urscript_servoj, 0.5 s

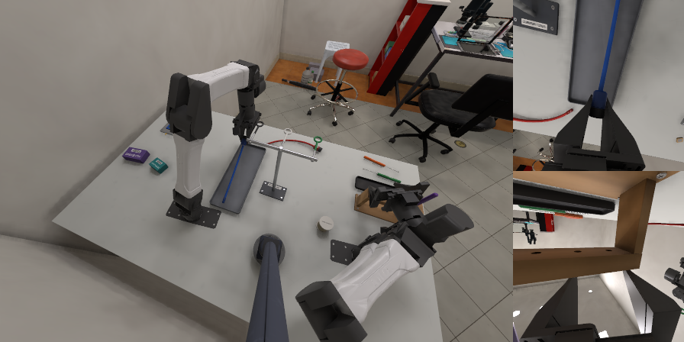R joints -45 -81 172 16 33 -29, 274 -328 913, 96 23 -16, -26 93 -25, 75. L joints 17 26 76 83 85 11, 363 185 908, -11 -5 -99, 10 99 -6, 21. Camera -92 17 1432, 52 13 -84, 25 -97 0
servoj([-0.7926, -1.4094, 2.9997, 0.2733, 0.5673, -0.5027]) # right
rq_move(0) # right
servoj([0.2965, 0.4591, 1.3342, 1.4426, 1.4912, 0.1872]) # left
rq_move(184) # left

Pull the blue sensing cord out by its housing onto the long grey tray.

servoj([0.3453, 0.6910, 1.2187, 1.4713, 1.5388, 0.2446]) # left
rq_move(218) # left
